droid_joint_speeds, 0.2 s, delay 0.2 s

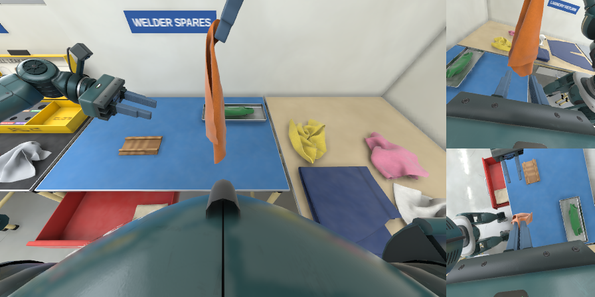R joints 124 25 -90 85 131 -82 -24, 428 1 1259, 1 44 -90, 100 0 1, 2. L joints 67 72 -64 104 146 -64 -73, 426 193 1098, 1 -93 -38, -100 0 0, 36. Torso joints 414. Base. Head 0 52. Camera 105 0 1336, 62 0 -78, 0 -100 0

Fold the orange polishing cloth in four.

[0.00, 0.00, 0.00, 0.00, 0.00, 0.00, 0.00, 1.00, 0.00, 0.00, 0.00, 0.00, 0.00, 0.00, 0.00, 0.67, 0.000, 0.000, 0.000, 0.00, 0.00, 0.00]
